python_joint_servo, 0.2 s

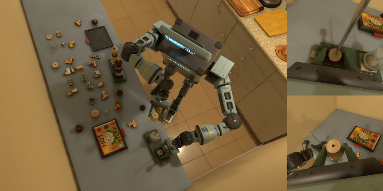R joints 138 8 -93 95 -117 75 78, 577 75 271, 74 20 -64, 26 -97 1, 53. L joints 103 50 -90 92 -116 31 23, 674 226 37, 66 -40 -63, -51 -86 1, 53. Torso joints 409. Base. Camera 1072 184 1514, -41 -17 -90, -57 81 10
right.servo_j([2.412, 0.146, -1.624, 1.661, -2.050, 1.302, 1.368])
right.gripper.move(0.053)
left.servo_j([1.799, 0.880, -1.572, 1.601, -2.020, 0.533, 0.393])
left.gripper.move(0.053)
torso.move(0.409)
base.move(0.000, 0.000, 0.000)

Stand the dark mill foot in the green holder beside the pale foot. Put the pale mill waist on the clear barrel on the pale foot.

right.servo_j([2.412, 0.146, -1.624, 1.662, -2.050, 1.302, 1.369])
right.gripper.move(0.049)
left.servo_j([1.798, 0.880, -1.571, 1.601, -2.019, 0.533, 0.392])
left.gripper.move(0.073)
